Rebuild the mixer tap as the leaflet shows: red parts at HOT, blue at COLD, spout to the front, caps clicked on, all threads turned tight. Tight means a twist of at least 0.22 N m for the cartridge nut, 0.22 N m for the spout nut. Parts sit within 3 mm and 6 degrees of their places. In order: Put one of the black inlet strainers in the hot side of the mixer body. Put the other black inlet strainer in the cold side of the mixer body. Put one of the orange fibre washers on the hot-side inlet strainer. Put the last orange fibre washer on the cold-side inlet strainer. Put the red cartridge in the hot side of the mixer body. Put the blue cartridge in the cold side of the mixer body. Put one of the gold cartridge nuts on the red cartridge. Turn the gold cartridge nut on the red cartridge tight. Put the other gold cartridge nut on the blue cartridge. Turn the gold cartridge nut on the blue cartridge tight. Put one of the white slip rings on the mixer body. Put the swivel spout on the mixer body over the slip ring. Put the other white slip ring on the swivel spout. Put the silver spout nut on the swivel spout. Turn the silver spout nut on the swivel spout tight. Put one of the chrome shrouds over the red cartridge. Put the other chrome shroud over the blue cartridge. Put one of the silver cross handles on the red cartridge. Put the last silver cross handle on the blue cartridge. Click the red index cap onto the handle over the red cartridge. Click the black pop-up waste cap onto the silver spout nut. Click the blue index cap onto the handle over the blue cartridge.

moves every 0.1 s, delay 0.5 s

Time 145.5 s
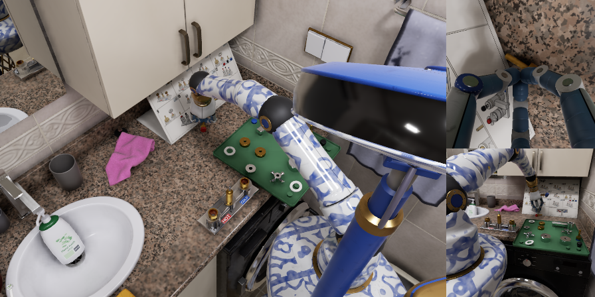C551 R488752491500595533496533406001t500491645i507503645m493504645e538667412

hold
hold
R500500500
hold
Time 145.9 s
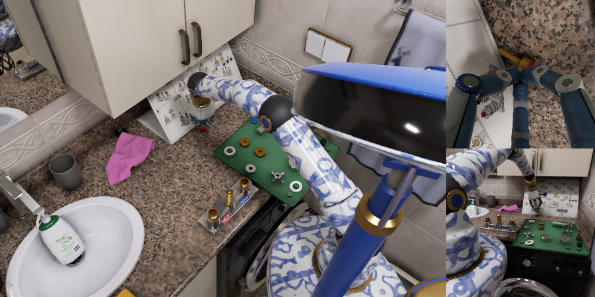C551 R488751488502595532496532405002t500491646i508504646m492505646e538666410

R500500501
R500501505500499500500
R500503509500497501500
R500505514501496502500
R499506517501495503500
R499508515500496502500
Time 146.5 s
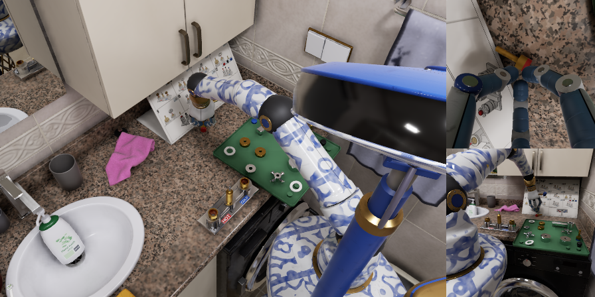C551 R488751487502595531496531405006t500489647i509505647m491506647e537665410

R500510510499497500500
R500510504499499498500
R500509501499500498500
R500507500499500499500
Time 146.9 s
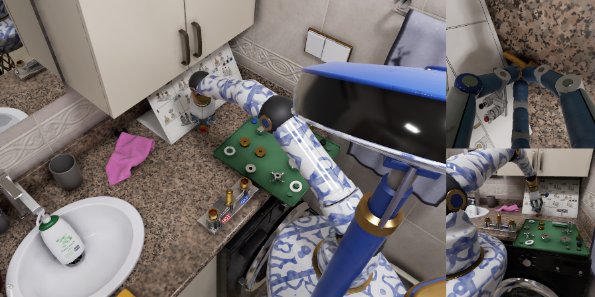C551 R488753492499595532500532405006t500489647i509505647m491506647e538668412

R500505500
R500502499
R500500497
R500499495
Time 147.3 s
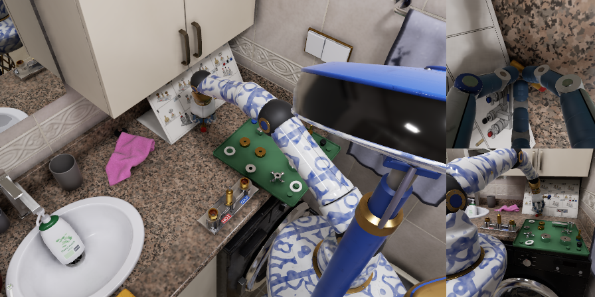C551 R488757495499595530503530405006t500489647i509505647m491506647e538674416

R501500492
R501500489
R500499487
R500499485
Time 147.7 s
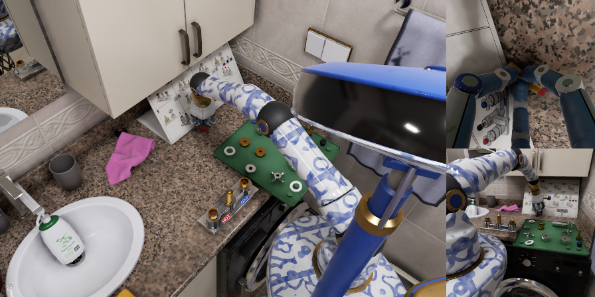C551 R488759495499596530503530405006t500489647i509505647m491506647e538677416

R501500484
R501500484
R501500484
R501499484
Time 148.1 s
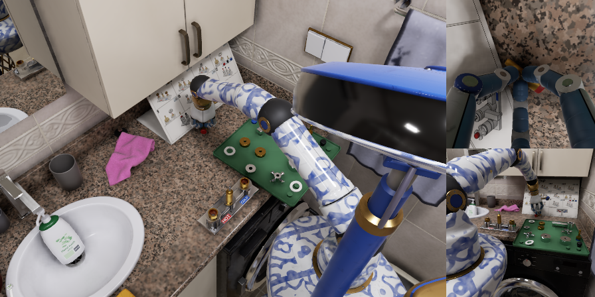C551 R488759491499595530503530405006t500489647i509505647m491505647e538673415

R501499484
R500500485
R500500486
R500500489
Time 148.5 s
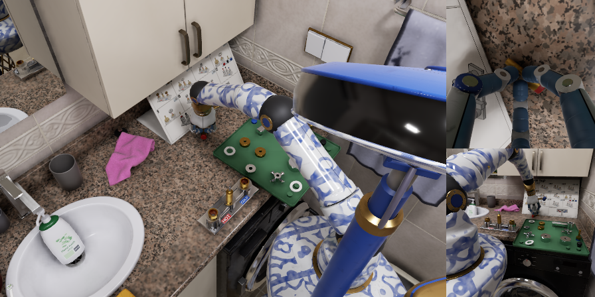C551 R488759485499595530503530405006t500489647i509505647m491505647e538666411

R501499491
R501500494
R500500496
hold
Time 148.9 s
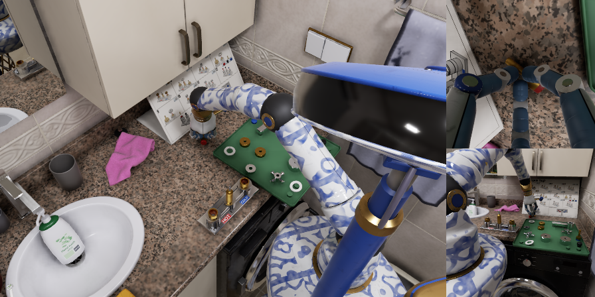C551 R488759478499595530503530405006t500489647i509505647m491505646e538661408

hold
hold
R501499502
R501499504499500500500t500498500i503502500m497502500
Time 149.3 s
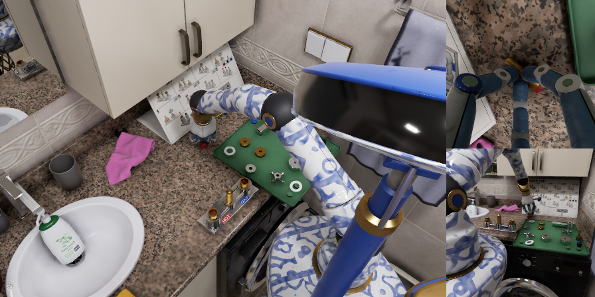C551 R488759475499595530503530405006t500489647i509505647m491505646e538659406

R501499507498500500500t500493500i507504500m493504500
R501498510496501500500
R501498512491503500500
R501497513486505500500
R501498510487505500500
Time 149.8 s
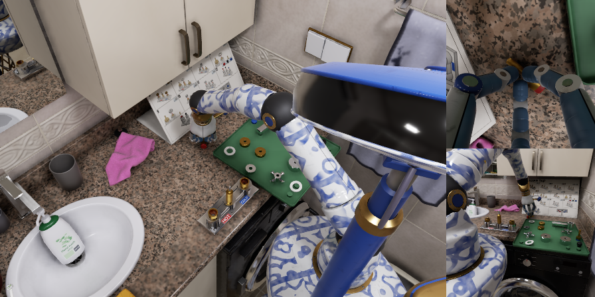C551 R488758475499596530503530405006t500489647i509505647m491505646e538659405

R501499506490503500500
hold
hold
R501501500
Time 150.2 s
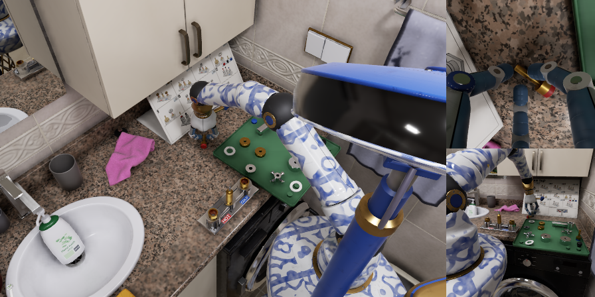C551 R489758479500598520500520402020t500482647i516509647m484509646e539664410

R501503500
R500506500
R500507500
R500507500
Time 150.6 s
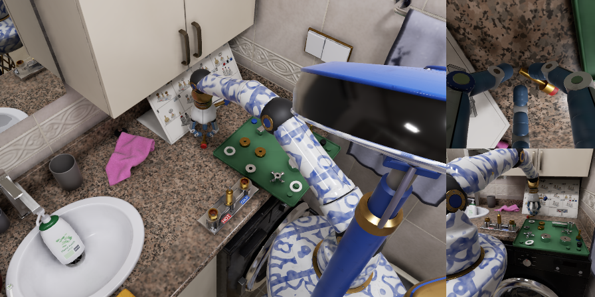C551 R489757481501600508497508400021t500482647i516509647m484509647e540674416

R500507500
R500505500
R500503500
hold
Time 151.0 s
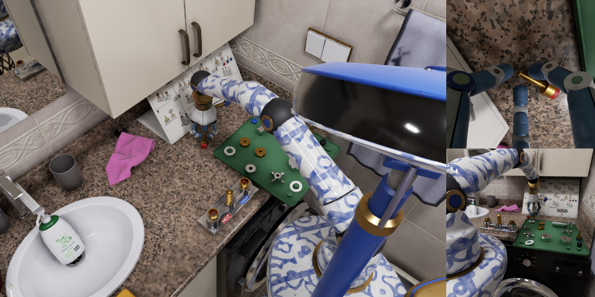C551 R489759481501600508497508400021t500482647i516509647m484509647e540674417

hold
hold
R500501500
Rt500503500i497498500m502499500
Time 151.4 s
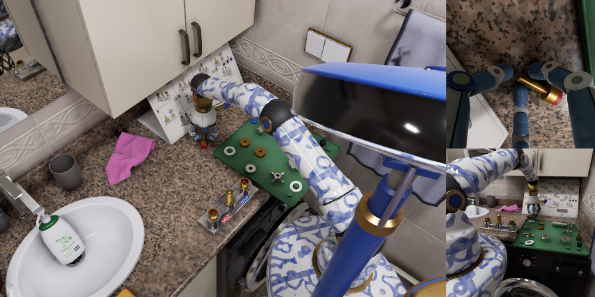C551 R489762481501600508497508400021t500482647i516509647m484509647e539675417

Rt500505500i495497500m504498500
Rt500505500m504498500
Rt500505500i495497500m504498500
Rt500501499i498499499m501499499
Rt500504498i494497497m506497497
hold
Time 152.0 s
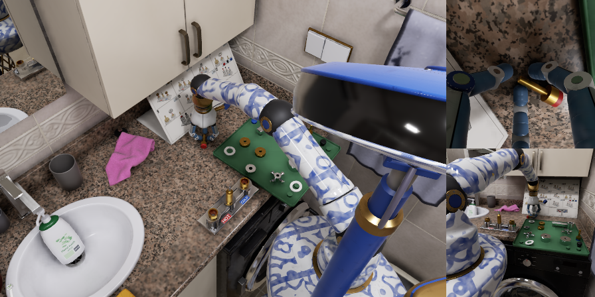C551 R489762481501600508497508400021t500482647i516509647m484509647e539676417

Ri495497497
hold
hold
hold
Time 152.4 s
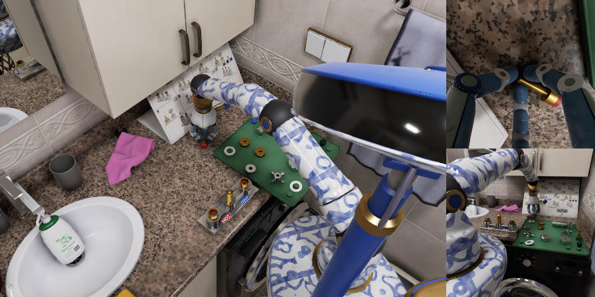C551 R489762481501600508497508400010t500488646i511506647m488507647e539676417

R500498500i495499498
R500497500
R500497499
R501496499
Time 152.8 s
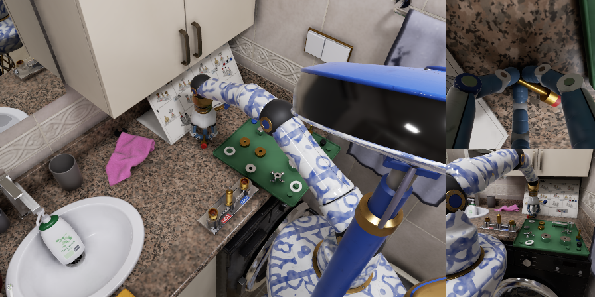C551 R489762481501600508497508400006t500490645i510505646m489506646e539676417

R501495499
R500493498
R500492497
R500492497500500501500
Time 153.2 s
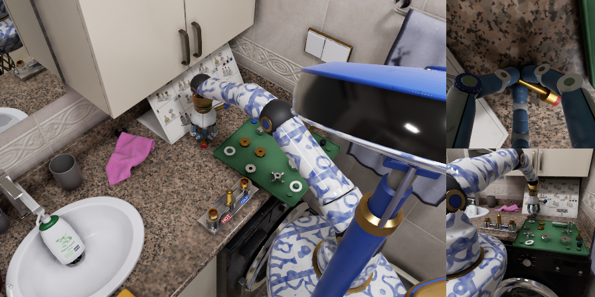C551 R489762481501600508497508400006t500490645i510505646m489506646e539676417

R500493496
R500493496
R500493495
R500494495
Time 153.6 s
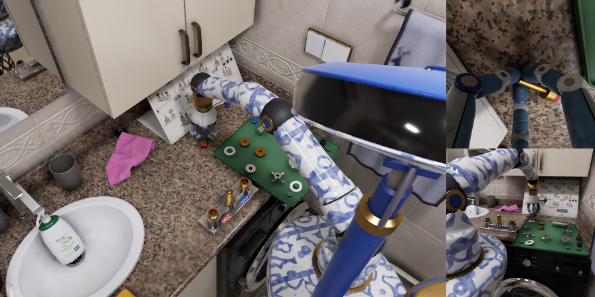C551 R489760480501600508497508400006t500490645i510505646m489506646e540674417

R500494495
R500494494
R500495494
R500495493
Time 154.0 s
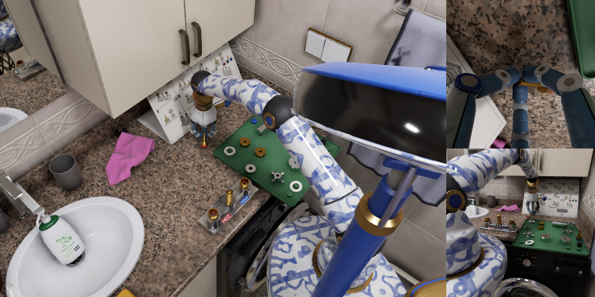C551 R489757479500600508497508400006t500490645i510505646m489506646e541671415

R499496493
R499496493499500499500
R500496493i496499498
R500497494
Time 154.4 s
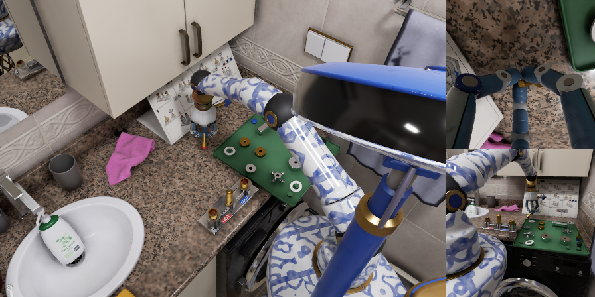C551 R489754477500600508496508400006t500491645i510504646m489506646e541667414

R500498495
R500499496
R500499497
R500499497
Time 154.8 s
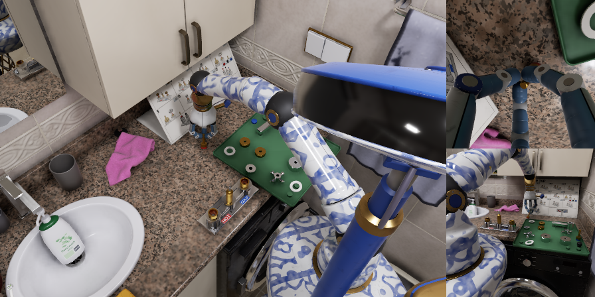C551 R489753474500600508497508400005t500491645i509504646m489505646e541665412

R500499498
R500499499
hold
hold
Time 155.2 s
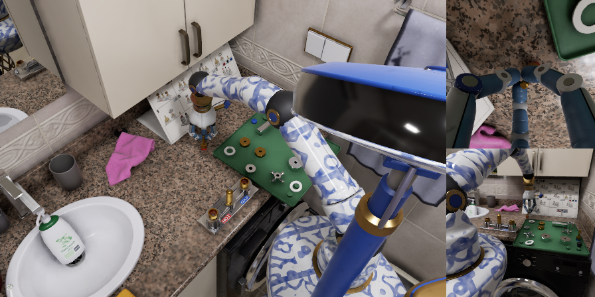C551 R489752471500600508496508400005t500491645i510504646m489505646e542663411

R500500499
hold
R500501497
R500501496
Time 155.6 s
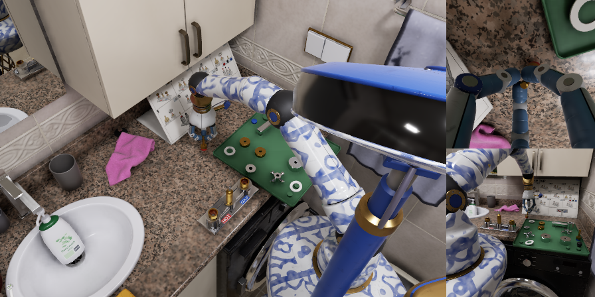C551 R489752471500600508496508400005t500491645i510504646m489505646e542662411

R500501496
R500501496
R500500497
R500500498
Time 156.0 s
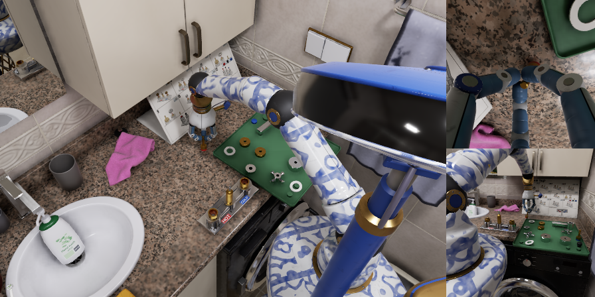C551 R489752470500600507496507400005t500491645i510504646m489505646e542662411

Rt500498500i499501499m502500499
Rt500493501i504504500m497503500
R501499500t500490502i507506501m494504501
Rt500491502i507505501m494504501
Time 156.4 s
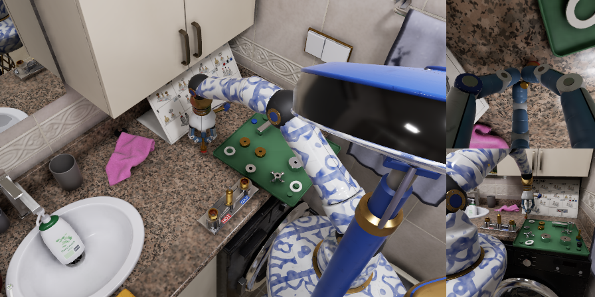C551 R489753469500600508497508400005t500491645i510504646m489505646e542661410

Rt500495501
hold
hold
hold
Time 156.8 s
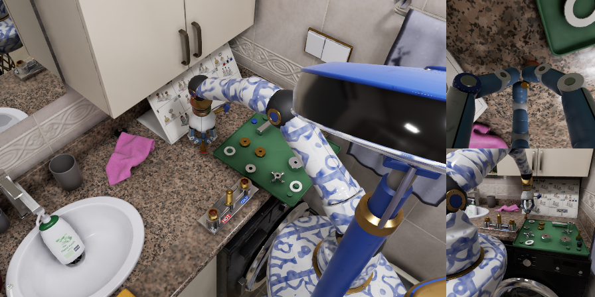C551 R489753468500600508497508400008t500489645i511505645m488506646e542661410

R500502496499500500500
R500505494498500500500
R500508494497500500500
R500510495496500500500t500503500i498499500m503499500
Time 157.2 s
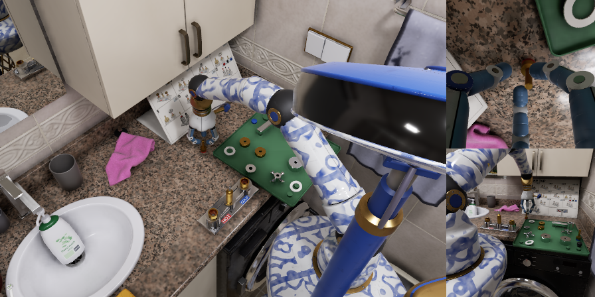C551 R489753468500600507496507400024t500480647i517510646m482510647e542661410

R499508497496500501500t500505500i496498500m504498500
R499505499497500501500t500505500m504498500
Rt500505500i496498500m504497500
Rt500505500i496497500m504497500
R501500500t500505500i496497500m505497500
